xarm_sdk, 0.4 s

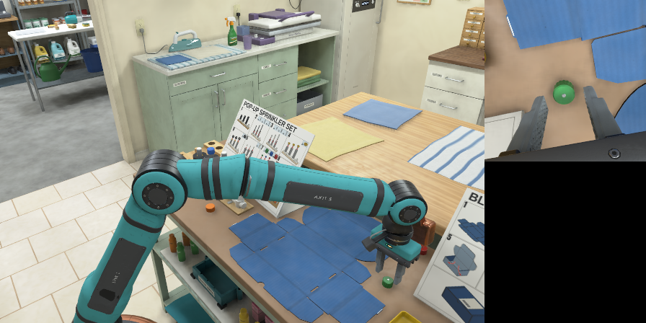R 464 -727 42, 0 0 -100, 38 92 0, 43. Base. Camera -327 -784 793, 74 45 -49, 50 -87 -4
arm.set_servo_cartesian([464.1, -727.1, 41.6, 179.8, -0.2, 157.5])
arm.set_gripper_position(329)
base.move(0.0, 0.0, 0.0)

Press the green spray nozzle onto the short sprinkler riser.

arm.set_servo_cartesian([463.8, -729.4, 18.9, 179.9, -0.1, 157.5])
